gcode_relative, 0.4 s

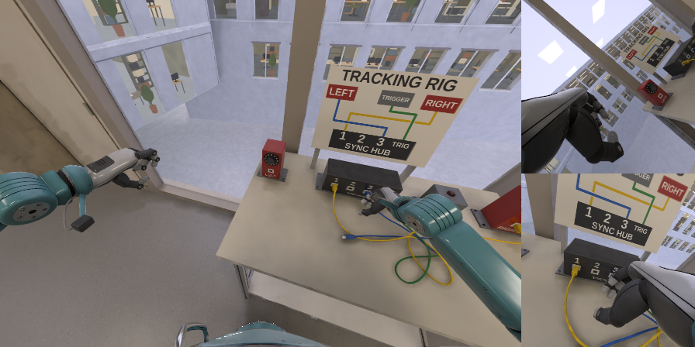R 452 -334 106, 22 30 -93, 80 -60 0, 28, tips 15 25 124, 24 68 125, 7 69 125. L 467 291 253, 52 -24 -82, -66 50 -56, 16, tips 17 -25 107, 17 -68 108, 6 -43 74. Base. Head 0 46. Camera 121 0 606, 69 0 -72, 0 -100 0

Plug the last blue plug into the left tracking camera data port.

T1 G91 G1 X-20.6 Y-16.7 Z-9.6 A0.2 B0.0 C16.7 S28.3
T2 G91 G1 X0.0 Y0.0 Z0.0 A0.0 B0.0 C0.0 S16.2
